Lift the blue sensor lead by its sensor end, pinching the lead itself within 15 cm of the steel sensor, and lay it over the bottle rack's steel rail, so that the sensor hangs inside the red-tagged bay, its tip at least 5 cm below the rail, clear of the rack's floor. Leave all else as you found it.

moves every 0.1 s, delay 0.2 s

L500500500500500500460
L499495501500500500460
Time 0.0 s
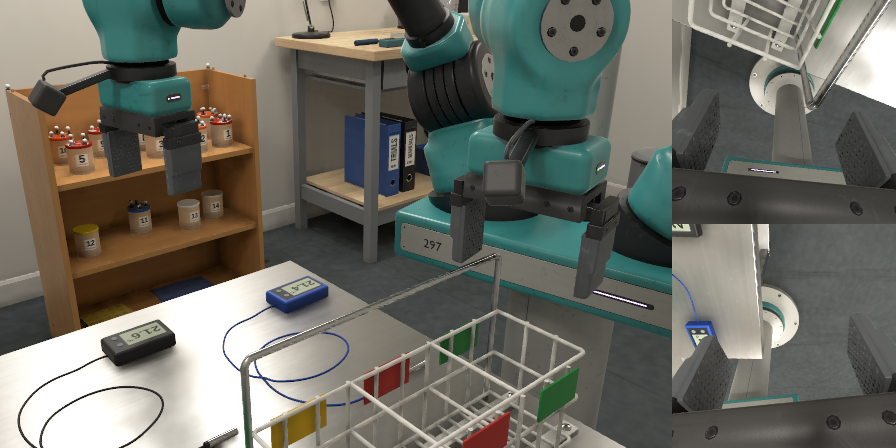C521 R449554423500600499421500561094 L539558373499600499421500562094

L498488503500500500460
L495477504500503500460
L491468505500508500460
L482468504500512500467
L471476500500515500500
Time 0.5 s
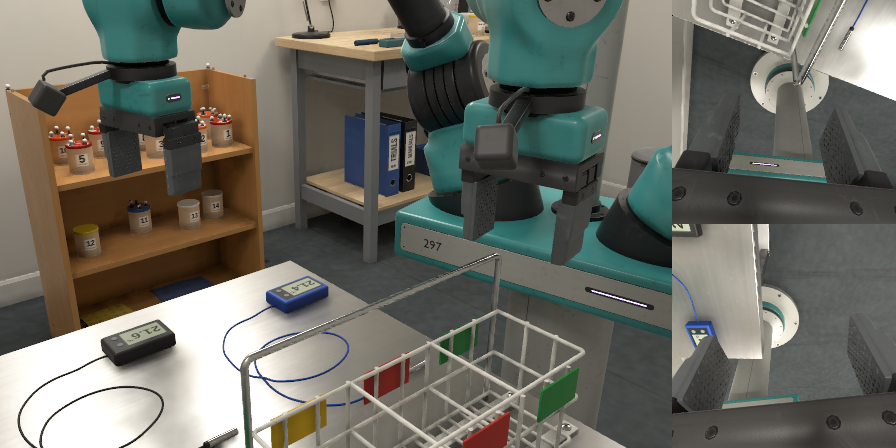C521 R449554423500600499421500561094 L537550375499600499423500564061

L462488496501517500500
L459497494501518500500
L458504492500518500500
L459507492500518500500
L461512492500517500500
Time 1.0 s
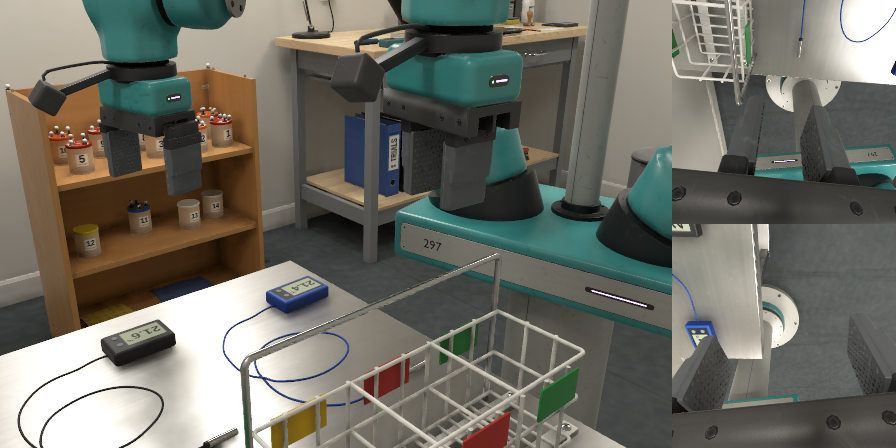C521 R449554423500600499421500561094 L519542373500600500447500585032

L462518492500517500500
L467525493500518500500
L474532494500518500500
L483537496500517501500
L490540498500517501500
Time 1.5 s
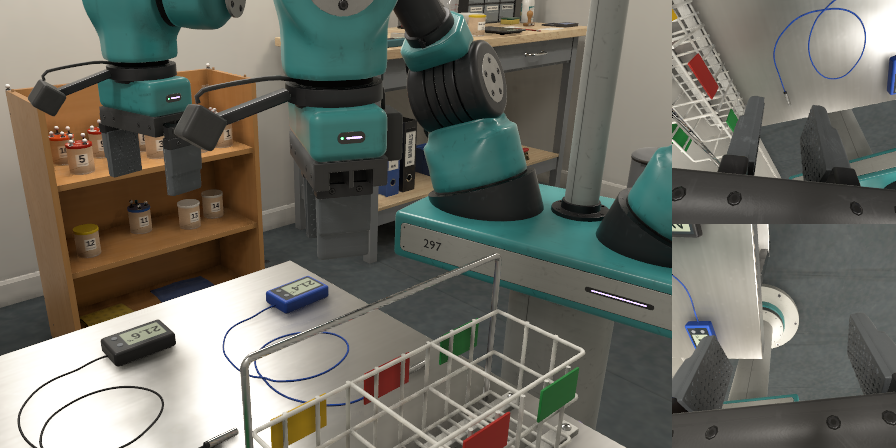C521 R449554423500600499421500561094 L499552368501600500478500598032

L496535499499513500500
L499526500
L500514500500501501500
L500506500
hold
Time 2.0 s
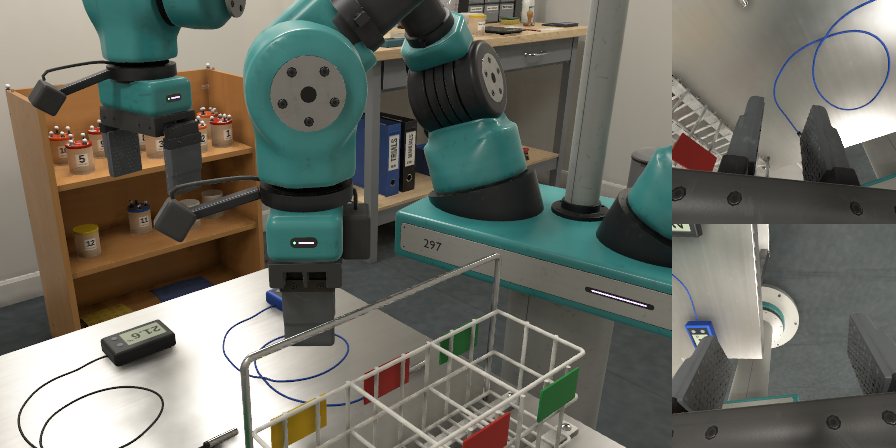C521 R449554423500600499421500561094 L495569367500600500500500600032

hold
L500507499500500500492
L499516498
L499524498
L500528498
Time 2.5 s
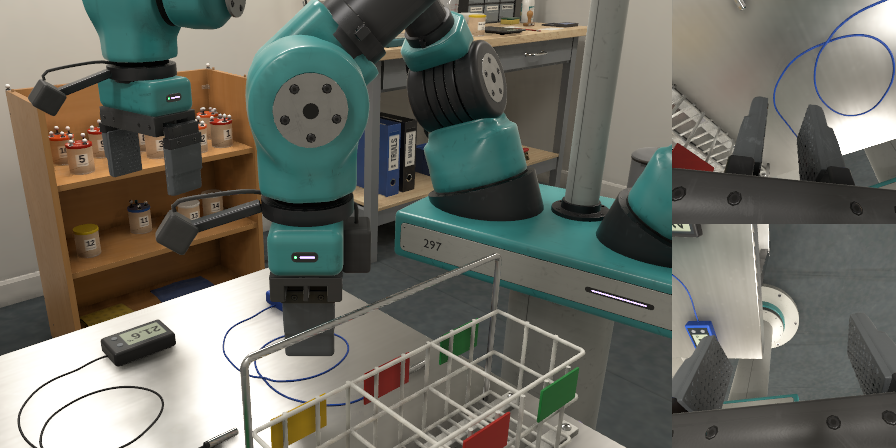C521 R449554423500600499421500561094 L495572367500600500500500600024

L500525499
L500518499
L500513499
L500509500
hold
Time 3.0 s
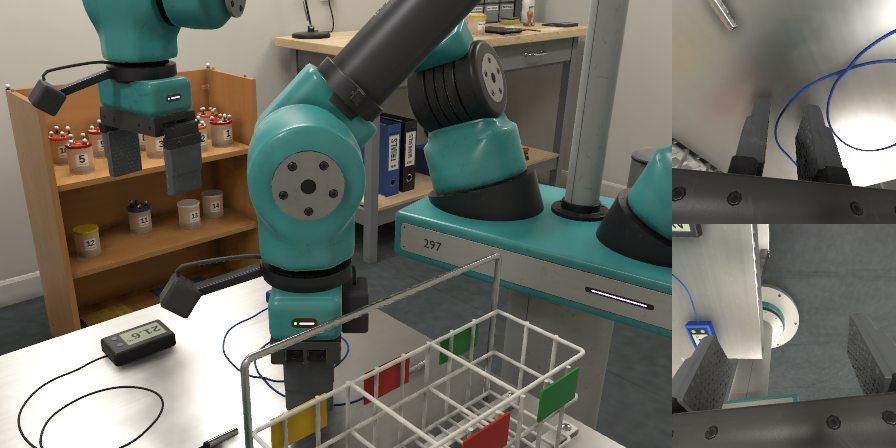C521 R449554423500600499421500561094 L495585366500600500500500600024

L500501500
hold
L500501500500500500476
hold
hold
hold
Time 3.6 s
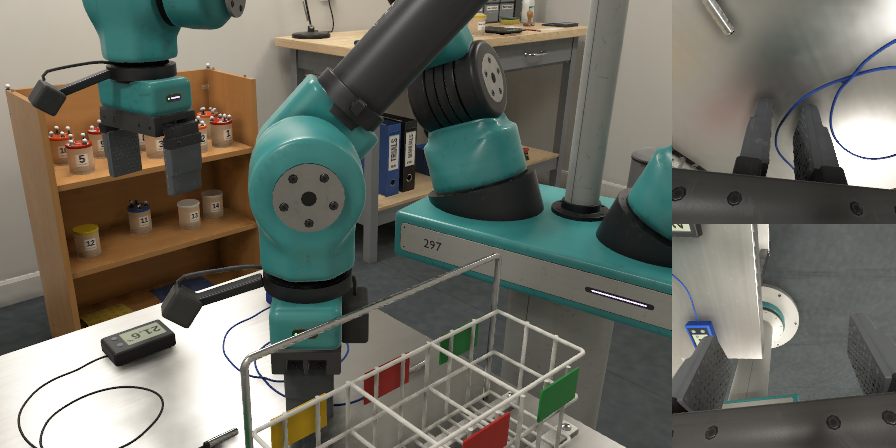C521 R449554423500600499421500561094 L494586366500600500500500600016

hold
hold
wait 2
L500492501
L500481501
L500467500500502500500
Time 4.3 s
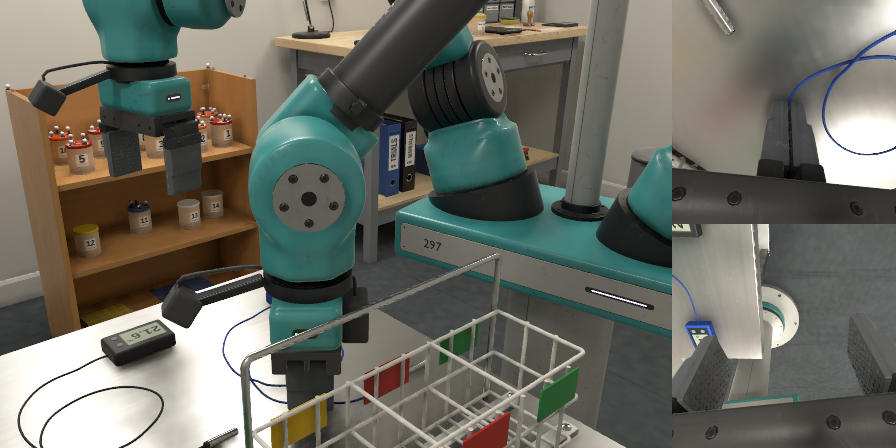C521 R449554423500600499421500561094 L494586366500600500500500600000

L500456499500505500500
L500449499500511500500
L501449499500516500500
L501448498500518500500
L502448498500519500500
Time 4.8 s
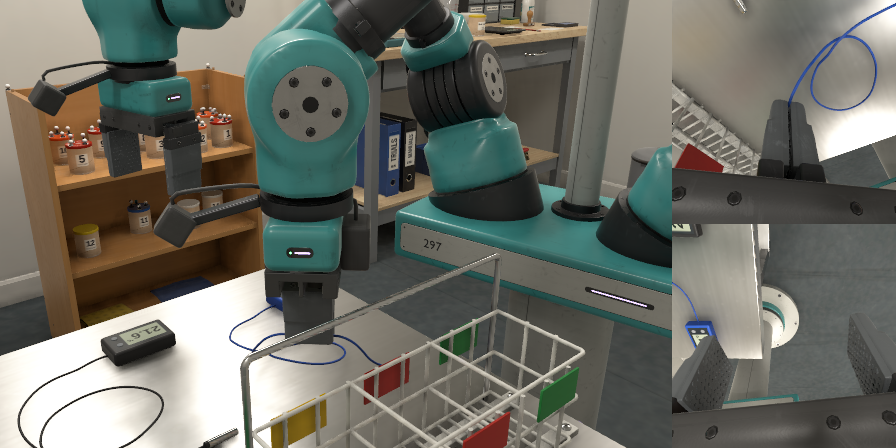C521 R449554423500600499421500561094 L495567366500600500508500600000

L503448498501519499500
L505448496501518499500
L506450494500518500500
L508452492500518500500
L514460484500518500500
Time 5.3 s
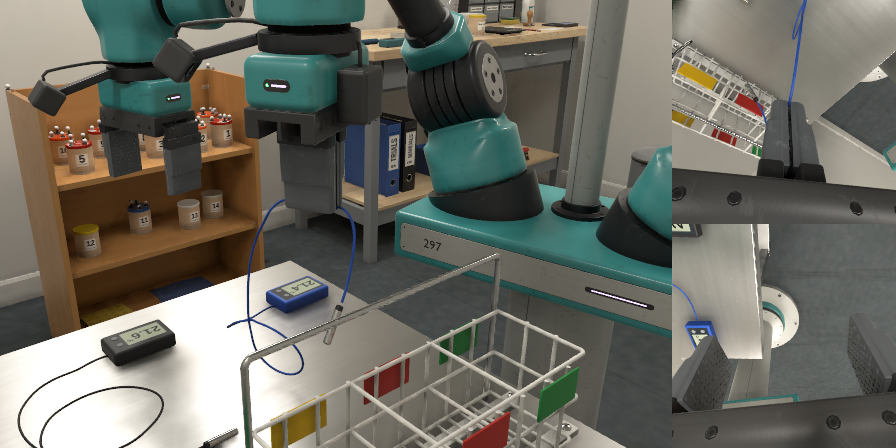C521 R449554423500600499421500561094 L496538365500600500542500591000

L520471475500517500500
L521486473500514500500
L519495476500512500500
L516500480500509500500
L513500484500507500500
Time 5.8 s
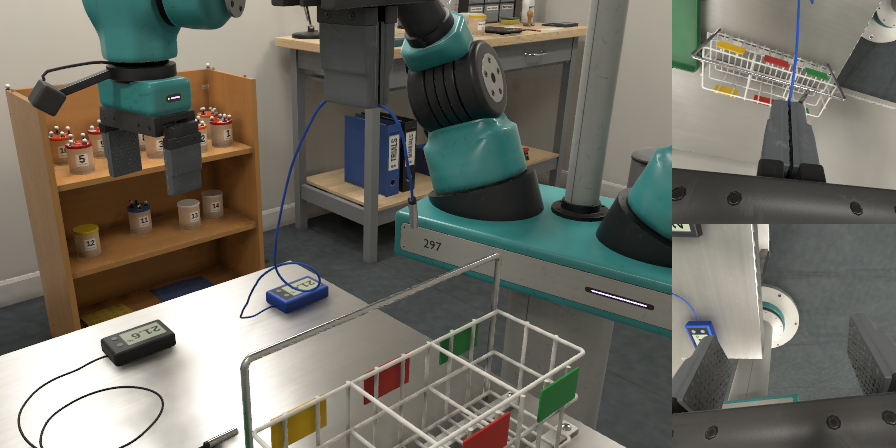C521 R449554423500600499421500561094 L505519355500600500569500572000

L507500491
hold
hold
hold
hold
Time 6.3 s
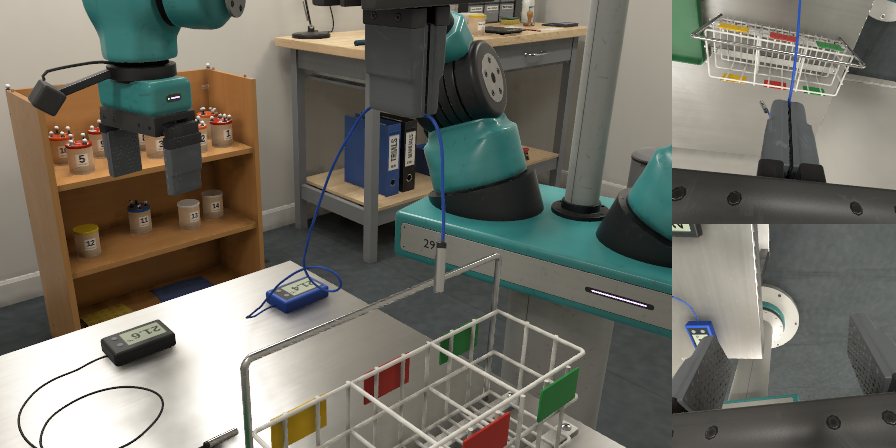C521 R449554423500600499421500561094 L511519348500600500576500564000

hold
hold
hold
hold
hold
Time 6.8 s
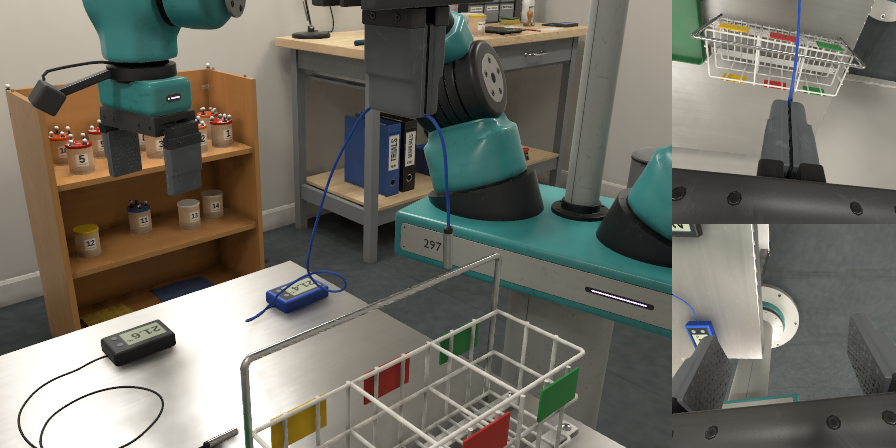C521 R449554423500600499421500561094 L511519348500600500576500565000

hold
hold
hold
hold
hold
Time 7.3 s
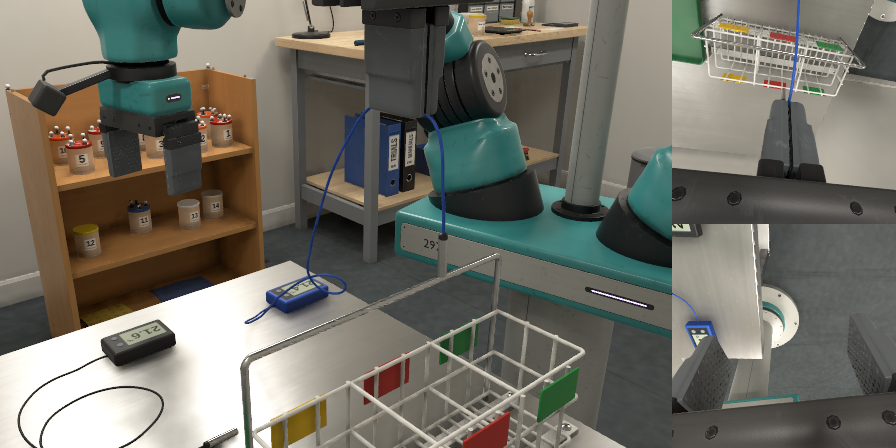C521 R449554423500600499421500561094 L511519348500600500576500565000

hold
hold
hold
hold
L500507500498501498500
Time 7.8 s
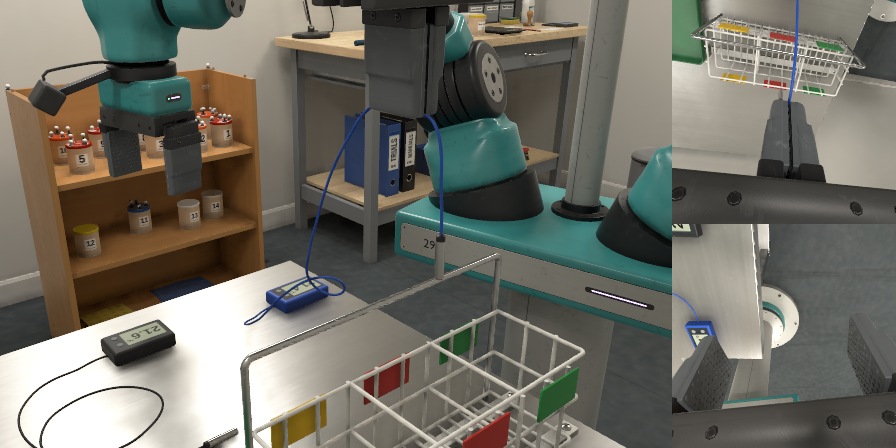C521 R449554423500600499421500561094 L511519348500600500576500565000

L500516500495500496500
L500526500492500493500
L500533500489500491500
L498538503488500490500
L496537506487500490500
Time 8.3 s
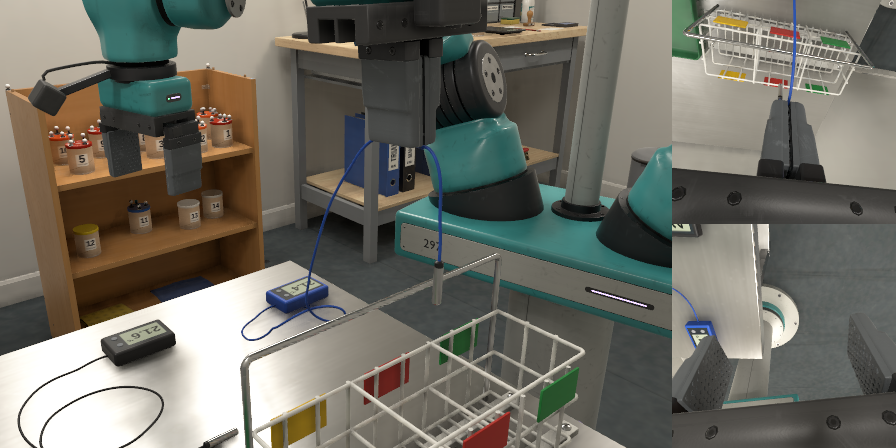C521 R449554423500600499421500561094 L511526348506600493577500564000

L491535511487500490500
L488531515487500490500
L489527514488500491500
L491524511490500492500
L496522505492500494500
